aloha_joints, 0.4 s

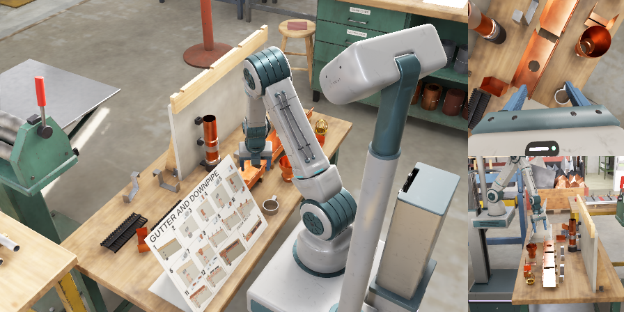R joints 14 33 -19 124 21 12 6, 443 -255 151, 14 -20 -97, -82 -57 0, 78. Torso joints 517. Base. Camera -221 768 1211, 46 -62 -64, -82 -57 -4
[0.252, 0.580, -0.339, 2.163, 0.370, 0.216, 0.098, 0.71, 0.517, 0.000, 0.000, 0.000]

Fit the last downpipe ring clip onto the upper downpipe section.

[0.329, 0.673, -0.280, 2.271, 0.535, 0.129, 0.242, 0.71, 0.517, 0.000, 0.000, 0.000]
